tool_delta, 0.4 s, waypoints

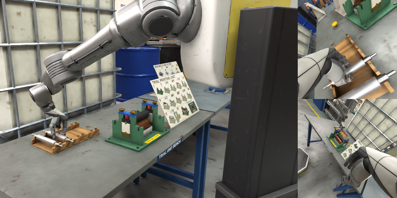R 503 192 1295, 0 100 0, -99 0 15, 32, tips 15 26 134, 26 74 136, 7 75 136, -11 43 71. L -433 500 1131, -11 98 -18, -53 -21 -82, 18, tips 16 -34 134, 26 -68 135, 6 -68 135, -11 -44 69. Base. Camera 539, 1 26 97, 100 -2 0

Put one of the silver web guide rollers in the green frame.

R500500500t500500500i500501500r500500500 L500501492500500500484t503467486i497519493m500518492r500500496 B500500500
